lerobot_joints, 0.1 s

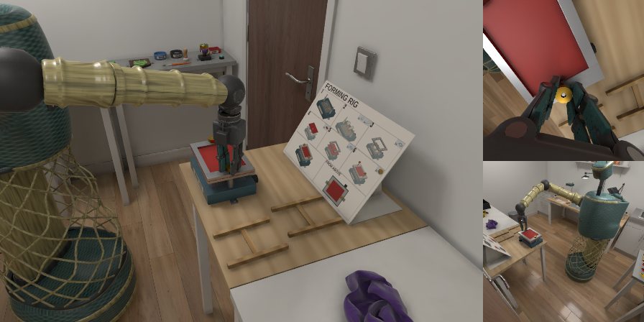R joints 110 27 61 88 109 73 -24, 824 -82 119, 0 -1 -100, 98 -22 0, 25. Torso joints 636. Base. Camera 1048 -918 706, -18 81 -55, 98 22 0
{"j1.pos": 110.5, "j2.pos": 27.2, "j3.pos": 61.2, "j4.pos": 88.5, "j5.pos": 109.4, "j6.pos": 72.8, "j7.pos": -23.5, "grip.pos": 22, "t1.pos": 636.4, "forward.pos": 0.0, "left.pos": 0.0, "turn_left.pos": 0.0}

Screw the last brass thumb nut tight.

{"j1.pos": 112.3, "j2.pos": 26.3, "j3.pos": 58.5, "j4.pos": 88.7, "j5.pos": 111.1, "j6.pos": 70.9, "j7.pos": 1.9, "grip.pos": 13, "t1.pos": 636.4, "forward.pos": 0.0, "left.pos": 0.0, "turn_left.pos": 0.0}
